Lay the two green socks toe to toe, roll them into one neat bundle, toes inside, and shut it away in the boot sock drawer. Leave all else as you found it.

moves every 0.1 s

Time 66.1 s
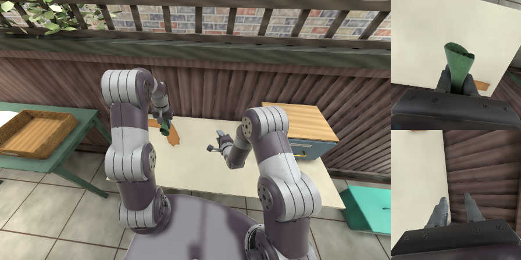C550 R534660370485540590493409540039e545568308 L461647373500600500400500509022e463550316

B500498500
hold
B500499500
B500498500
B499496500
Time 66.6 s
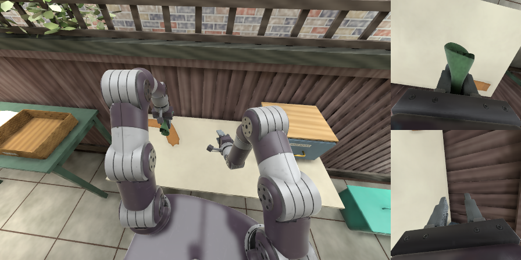C550 R534660370485541590493409540039e545568308 L461647373500600500400500509022e464550316

B499495500
B499493499
B499492499
B499492500
B500491500
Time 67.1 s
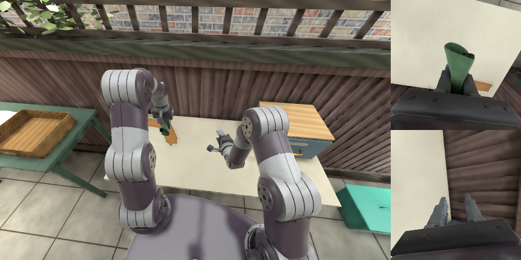C550 R534660370485540590493409540039e545568308 L461647373500600500400500509022e463550316

B499490500
B499490500
B499490500
B499490500
B499491500
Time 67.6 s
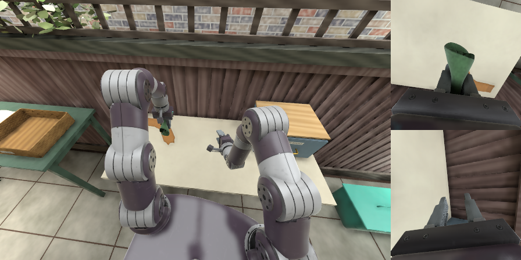C550 R534660370485540590493409540039e544568308 L461647373500600500400500509022e463550316

B499492500
B499492500
B499493500
B500494500
B500496500
